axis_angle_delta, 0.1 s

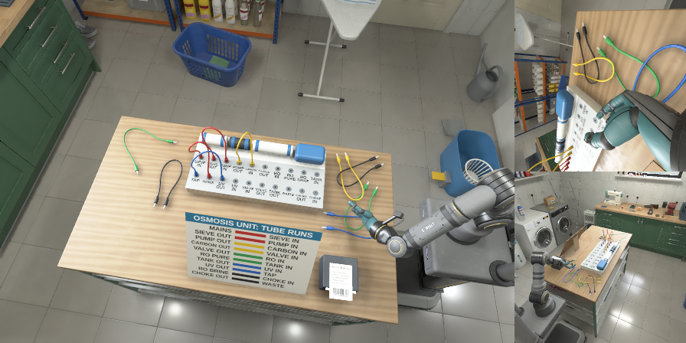R 499 16 141, 84 -54 10, -15 -40 -91, 17, tips 13 19 104, 13 60 105, 5 36 62. Base. Camera 790 469 1191, 5 -45 -89, -99 -14 2

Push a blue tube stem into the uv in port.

position: -0.5 0.1 -1.0; rotation: -0.55 0.68 0.49 16.5; gripper: 1.7; thumb: 0.0 -0.1 0.0; index: 0.0 0.0 0.0; middle: 0.0 0.1 0.0
